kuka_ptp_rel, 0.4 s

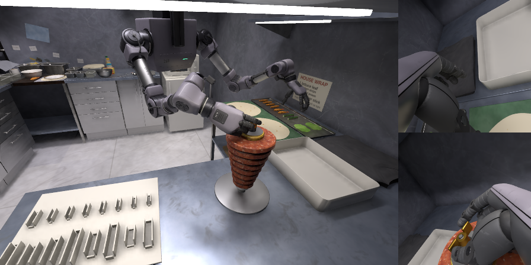R joints 39 1 88 39 -67 41, 710 -122 325, 20 88 -44, 98 -22 1, 17, tips 13 25 125, 22 70 126, 5 44 75, -11 40 67, -27 38 60. L joints 28 27 95 26 -86 2, 593 425 207, 0 0 -100, -100 0 0, 96, tips 15 12 123, 26 -105 124, 5 -106 125, -16 -106 122, -40 -102 103. Torso joints 573. Base. Camera 1020 -592 590, -67 55 -50, 63 78 1

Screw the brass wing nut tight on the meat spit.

R: PTP_REL {A1 -3.92, A2 -3.04, A3 3.98, A4 -7.84, A5 5.15, A6 7.46}
R: GRIP(3.1)
R: SET_thumb({thumb_x 1.1, thumb_y 0.2, thumb_z -0.9})
R: SET_index({index_x -1.0, index_y -2.5, index_z -2.1})
L: PTP_REL {A1 -0.06, A2 0.00, A3 0.07, A4 0.00, A5 -0.02, A6 0.04}
